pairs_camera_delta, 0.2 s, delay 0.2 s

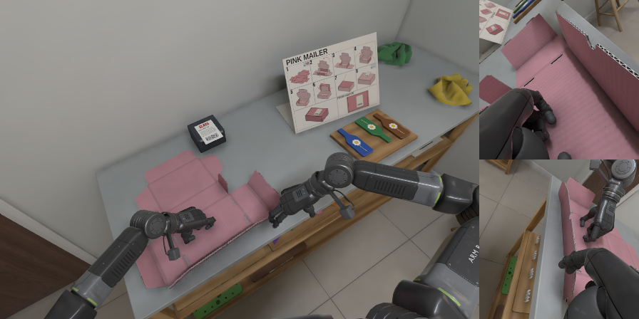R 160 177 775, 8 61 79, -98 20 -6, 96, tips 15 -12 123, 23 105 124, 6 106 125, -10 40 66, -21 39 59. L -129 245 857, 8 60 79, -82 49 -29, 24, tips 17 -20 106, 16 -74 107, 6 -43 74, -10 -40 66, -21 -40 59. Base. Camera 1561, -8 -62 -78

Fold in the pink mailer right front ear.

R: position x=-8 y=-3 z=+36 rotation rx=-0.2 ry=-0.5 rz=-0.7 grip=-2 thumb thumb_x=+0 thumb_y=+5 thumb_z=+1 index index_x=+1 index_y=-6 index_z=+2 middle middle_x=+0 middle_y=-5 middle_z=+0 ring ring_x=+0 ring_y=+0 ring_z=+0 little little_x=+0 little_y=+0 little_z=+0 | L: position x=+0 y=+11 z=+10 rotation rx=-0.9 ry=-0.5 rz=+0.2 grip=+10 thumb thumb_x=+3 thumb_y=+3 thumb_z=+2 index index_x=-3 index_y=-14 index_z=+4 middle middle_x=+0 middle_y=+0 middle_z=-1 ring ring_x=+0 ring_y=+0 ring_z=+0 little little_x=+0 little_y=+0 little_z=+0 | base forward=+0 left=+0 turn_left=+0.0
